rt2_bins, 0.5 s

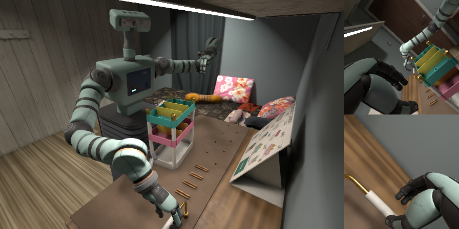R 632 -445 923, -1 0 -100, 100 1 -1, 30, tips 13 18 104, 18 61 105, 4 61 105. L 418 166 1177, 8 -37 -93, -20 90 -38, 30, tips 13 -18 105, 18 -61 105, 4 -61 105. Base. Camera 815 -660 1374, -53 72 -44, 81 59 -2

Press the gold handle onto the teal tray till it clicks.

0 128 128 107 128 128 128 208 128 135 128 127 121 128 128 122 128 128 128 128 128 128 128 158 128 128 128 128 128 128 128 128 128 128 128 128
